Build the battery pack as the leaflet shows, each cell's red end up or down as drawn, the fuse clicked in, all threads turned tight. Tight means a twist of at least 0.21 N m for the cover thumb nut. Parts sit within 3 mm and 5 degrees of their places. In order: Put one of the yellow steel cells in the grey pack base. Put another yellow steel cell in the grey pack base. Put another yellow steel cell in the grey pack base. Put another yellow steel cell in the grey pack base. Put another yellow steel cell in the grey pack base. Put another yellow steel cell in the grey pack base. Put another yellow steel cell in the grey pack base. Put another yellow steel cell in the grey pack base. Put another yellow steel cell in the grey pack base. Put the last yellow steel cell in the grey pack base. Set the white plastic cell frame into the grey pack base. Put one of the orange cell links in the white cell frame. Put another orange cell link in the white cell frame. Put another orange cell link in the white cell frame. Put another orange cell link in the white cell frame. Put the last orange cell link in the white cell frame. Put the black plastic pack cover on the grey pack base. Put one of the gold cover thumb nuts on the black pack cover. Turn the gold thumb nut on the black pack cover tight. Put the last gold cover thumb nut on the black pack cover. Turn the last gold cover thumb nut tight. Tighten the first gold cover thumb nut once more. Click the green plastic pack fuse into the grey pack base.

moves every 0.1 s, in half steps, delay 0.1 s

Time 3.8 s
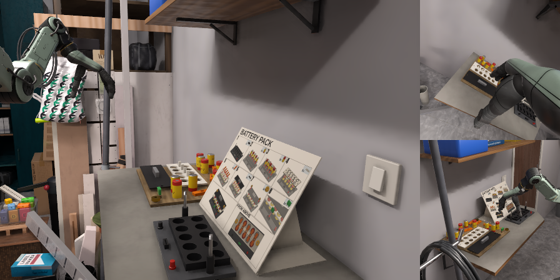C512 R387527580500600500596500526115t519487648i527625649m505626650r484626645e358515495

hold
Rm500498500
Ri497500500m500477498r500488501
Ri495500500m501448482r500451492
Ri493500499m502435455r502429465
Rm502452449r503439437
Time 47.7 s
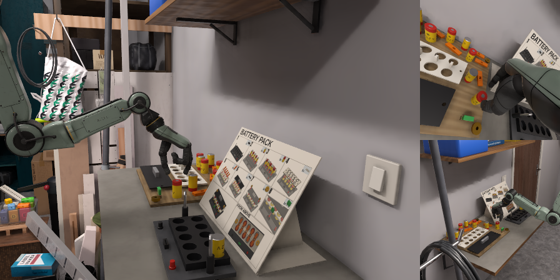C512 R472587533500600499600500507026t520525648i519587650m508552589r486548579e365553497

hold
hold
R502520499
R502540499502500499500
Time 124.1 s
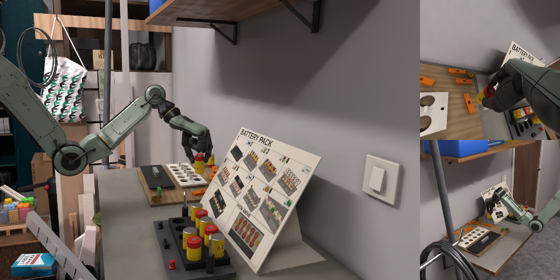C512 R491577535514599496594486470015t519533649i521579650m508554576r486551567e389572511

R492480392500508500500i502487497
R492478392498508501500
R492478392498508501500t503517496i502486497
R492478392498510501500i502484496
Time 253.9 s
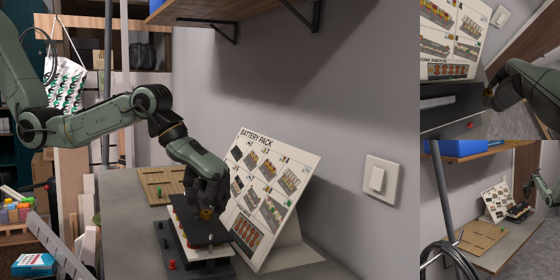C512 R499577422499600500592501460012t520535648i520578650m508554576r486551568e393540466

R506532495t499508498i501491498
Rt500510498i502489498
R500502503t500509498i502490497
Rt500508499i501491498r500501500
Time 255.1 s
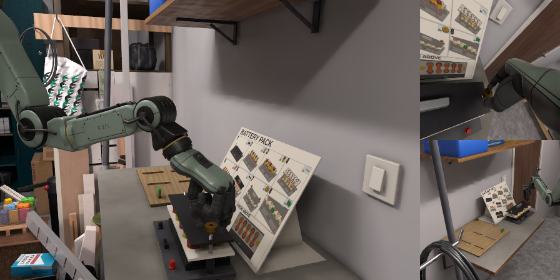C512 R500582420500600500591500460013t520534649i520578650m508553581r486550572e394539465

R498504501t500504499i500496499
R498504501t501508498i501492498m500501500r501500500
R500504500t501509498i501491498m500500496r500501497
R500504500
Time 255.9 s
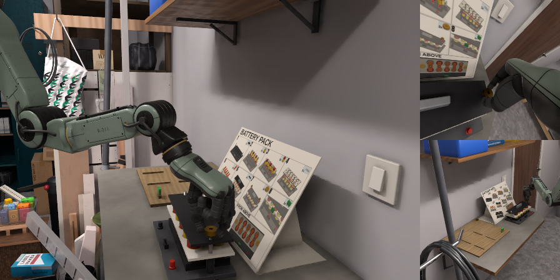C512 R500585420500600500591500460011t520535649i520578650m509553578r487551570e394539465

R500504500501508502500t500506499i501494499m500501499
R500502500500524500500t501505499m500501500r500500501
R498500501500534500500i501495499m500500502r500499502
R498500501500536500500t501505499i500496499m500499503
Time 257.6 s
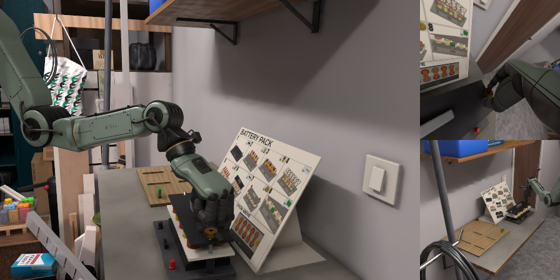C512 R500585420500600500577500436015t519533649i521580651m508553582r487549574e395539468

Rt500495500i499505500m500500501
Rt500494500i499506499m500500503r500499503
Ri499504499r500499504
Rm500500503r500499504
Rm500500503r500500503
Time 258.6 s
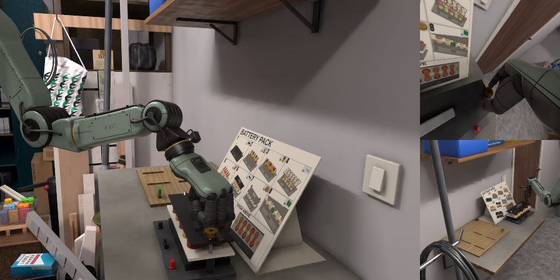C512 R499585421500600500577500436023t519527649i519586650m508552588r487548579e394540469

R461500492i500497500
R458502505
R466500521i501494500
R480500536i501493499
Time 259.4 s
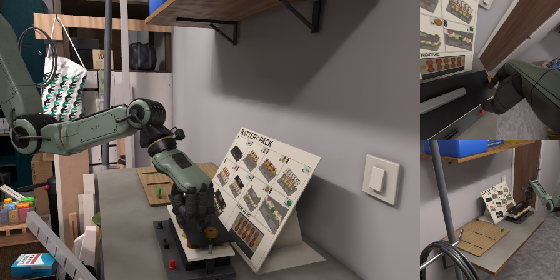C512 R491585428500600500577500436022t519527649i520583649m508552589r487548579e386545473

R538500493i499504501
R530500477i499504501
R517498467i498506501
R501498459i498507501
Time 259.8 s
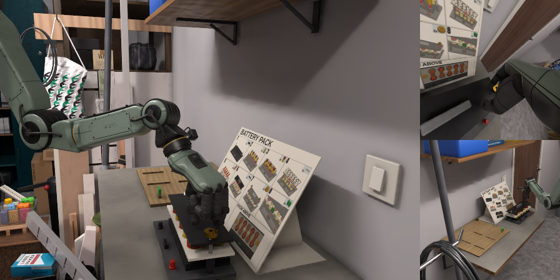C512 R498585428499600500577501437020t519527649i521581649m508552589r487548579e392542472

R483500458i498508501
R466500466i498503500
R459500486i499499499
R459500506i499498499
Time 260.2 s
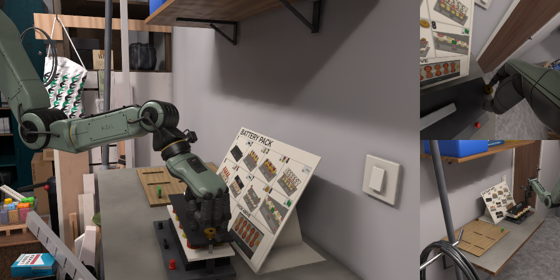C512 R496585421500600500577500437025t519527649i519590651m508552589r487548579e392542469

R469500522i500496499
R481502535i500496499
R498502540i500494499
R516500541i500494500
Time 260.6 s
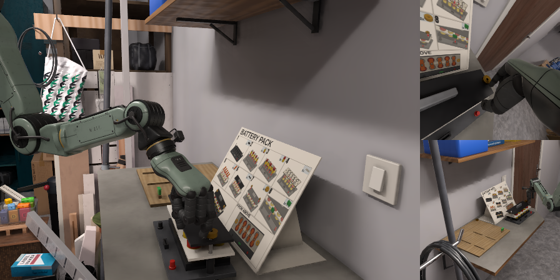C512 R489585424500600500577500436025t519527649i519589650m508552589r487548579e385545472

R533500530
R543502513
R541502494i499502500
R530500477
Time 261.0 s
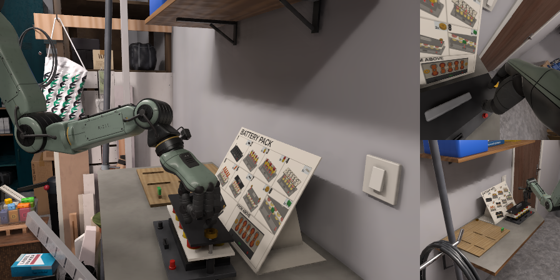C512 R495585430500600500577500436021t519527649i520581650m508552589r487548579e389544473

R516498465i499504500
R501498459i499506501
R483498458i498507501
R466500466i498503500
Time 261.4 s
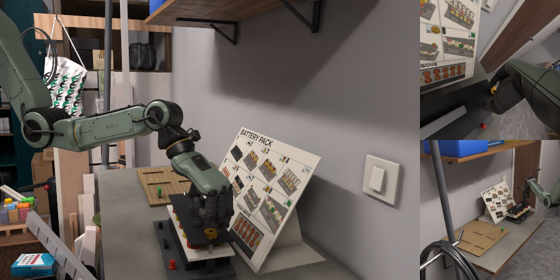C512 R500585425500600500578500437023t519527649i521585650m508552589r487548579e394541470

R458500485
R456500506i499497500
R471500515
R487502510i500497500
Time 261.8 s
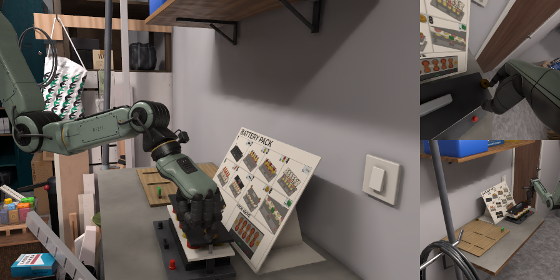C512 R492585420500600500577500436025t519527649i519589650m508552589r487548579e388544470

Ri500497499
Ri500496499
Ri500496499
Ri500496500
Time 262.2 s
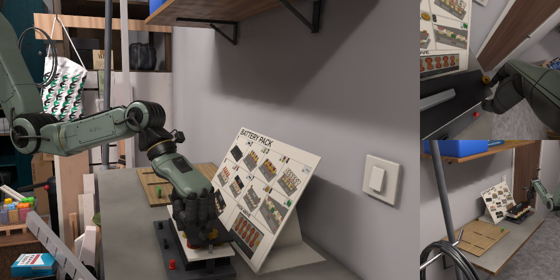C512 R490585421500600500577500436024t519527649i519587650m508552589r487548579e386545471

hold
R499500511
R495500526i500496499
R501500537
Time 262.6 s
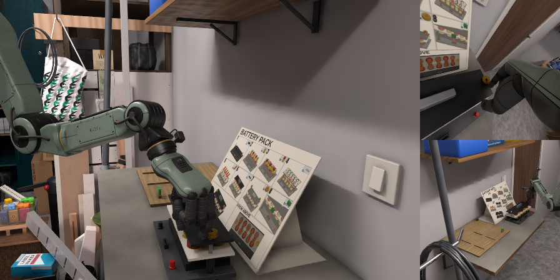C512 R490585422500600500577500436024t519527649i519586650m508552589r487548579e386545471

R515500539
R529502531500500500500
R540502512i499502500
R538500493i499503501
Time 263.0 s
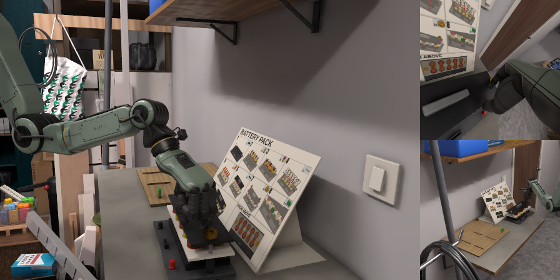C512 R492585429500600500577500436022t519527649i520582649m508552589r487548579e387545474

R530500477
R516500465i499506501
R500498457i499507501
R483500458i498508501
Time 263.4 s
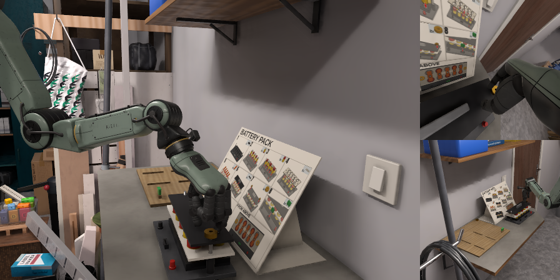C512 R499586427500600500577500436021t519527649i521581650m508552589r487548579e393541471

R466500466i498503500
R458500485
R458500505i500497499
R470500523i500496499
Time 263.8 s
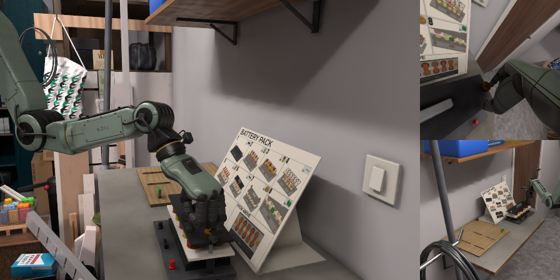C512 R494586420500600500577500436025t519527649i519590650m508552589r487548579e390543469

R483502533
R499502538i500495500
R517500538
R532500531i500498500
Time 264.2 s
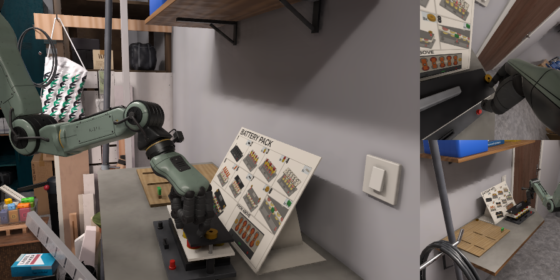C512 R489586425500600500576500435023t519527649i519586650m508552589r487548579e385546473

R542502515i500502500
R543502497
R534502476i499505501
R517500464i499505501
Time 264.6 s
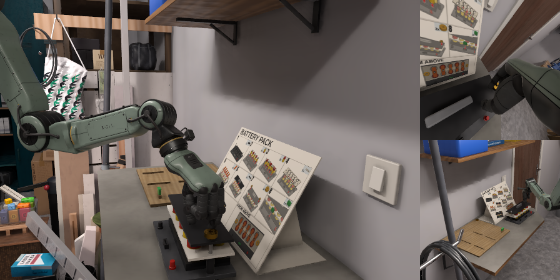C512 R497586430500600500577500436021t519527649i520582649m508552589r487548579e390543473

R498498458i498506501
R482498461i498506501
R467500467i498501500
R459500486i499498500
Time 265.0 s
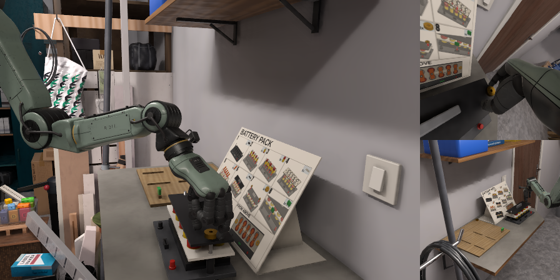C512 R498586422500600500577500436025t519527649i519590651m508552589r487548579e393541469

R459500506i500497499
R470500523i500496499
R481502535
R499502538i500496500
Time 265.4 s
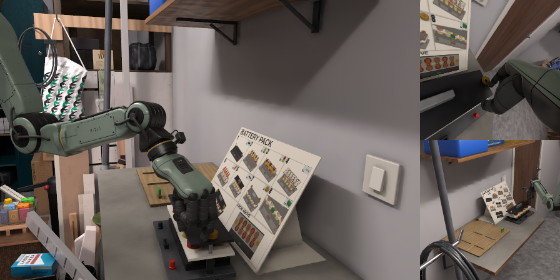C512 R490586422500600500577500436025t519527649i519589650m508552589r487548579e386545471

R517500538i500496500
R532500531i500498500
R541502514i500501500
R542502495i499503500
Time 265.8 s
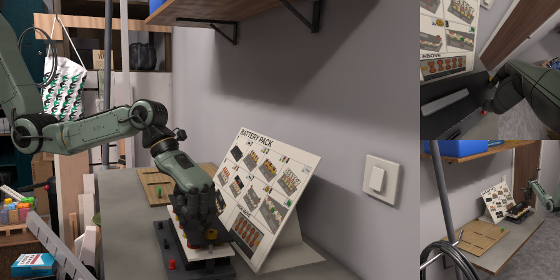C512 R492586429500600500576500435021t519527649i520582650m508552589r487548579e386545474

R534502476
R517500464i499506501
R500498457i499507501
R483500458i498508501
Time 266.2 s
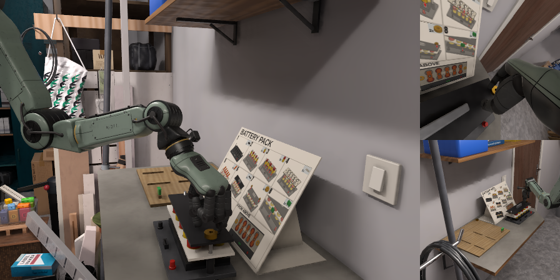C512 R499586427500600500577500436021t519527649i521581649m508552589r487548579e393541471

R466500466i498503500
R459500486i498499500
R459500506i499497500
R470500523i500496500
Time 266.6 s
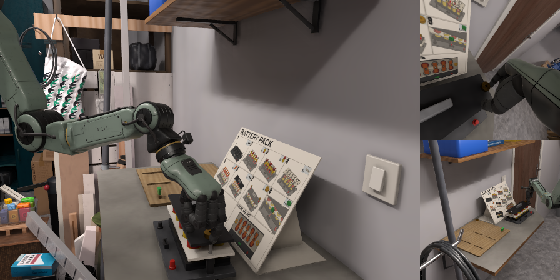C512 R494586420500600500577500436025t519527649i519590650m508552589r487548579e390543469

R481502535
R499502538i501495499
R517500538i501495499
R532500531
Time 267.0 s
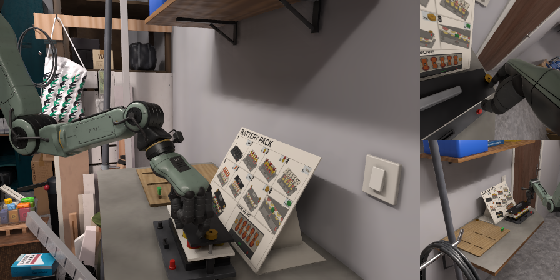C512 R489586425500600500576500435023t519527649i519586650m508552589r487548579e385546473

R542502515
R537502502i499503500
R518502497i499503500
Ri499504501
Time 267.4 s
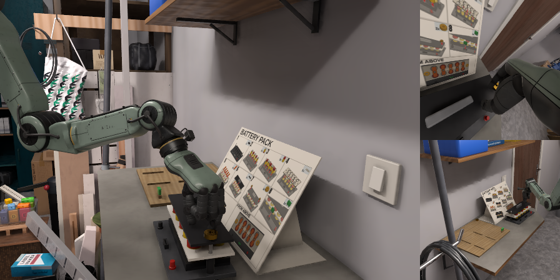C512 R496586430500600500577500436021t519527649i520582649m508552589r487548579e390543473

Ri499505501
Ri499506501
hold
Ri499505500
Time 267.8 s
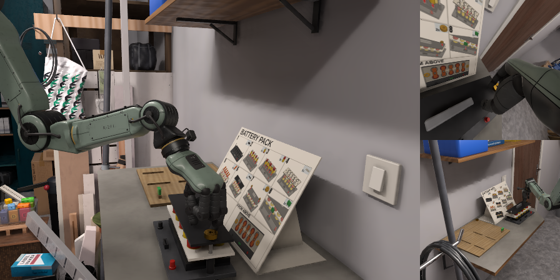C512 R497586430500600500577500436022t519527649i520584650m508552589r487548579e390543473

R504500489
R513498477i498505500
R511498466i498505501
R501500459
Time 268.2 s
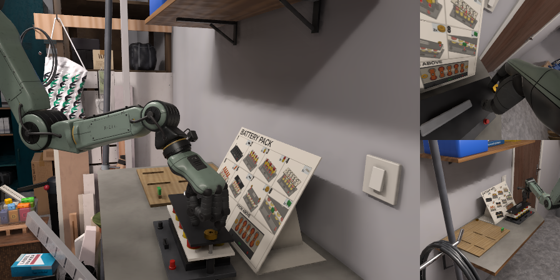C512 R498586428500600500577500436023t519527649i520585650m508552589r487548579e392542472

R483500458
R467500470
R460500488i499497499
R461500508i500496499
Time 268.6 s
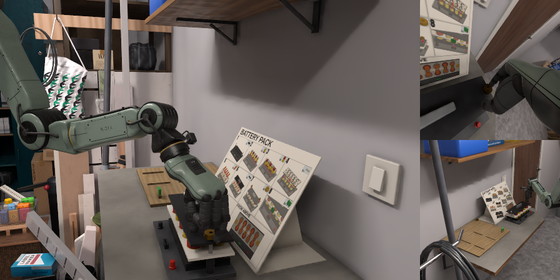C512 R496586420500600500577500436026t519527649i519591651m508552589r487548579e391542469

R470500523i500495499
R483502533
R499500538i500496500
R517500538i500496500
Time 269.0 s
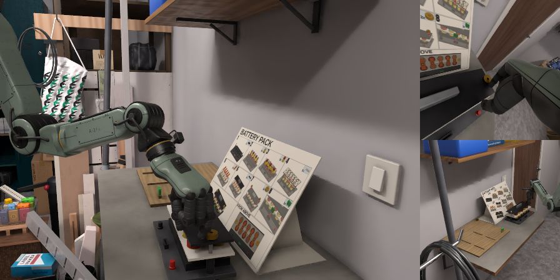C512 R489586424500600500577500436024t519527649i519588650m508552589r487548579e385546472

R530502530
R541502514
R546500494i500502500
R547500479
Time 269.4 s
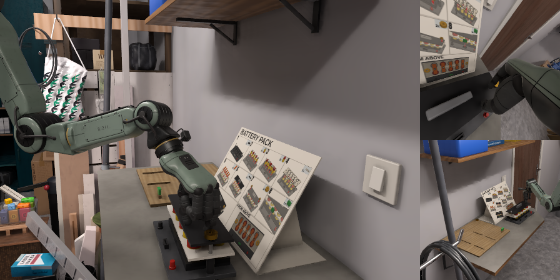C512 R494586430500600500577500436021t519527649i520582650m508552589r487548579e388544474

R531498466i499503500
R508498451
R491498456i500501500
R491500479
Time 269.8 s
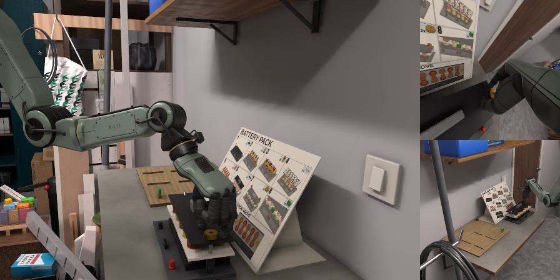C512 R501586423500600500577501436023t519527649i520585650m508552589r487548579e395539469

hold
hold
hold
hold
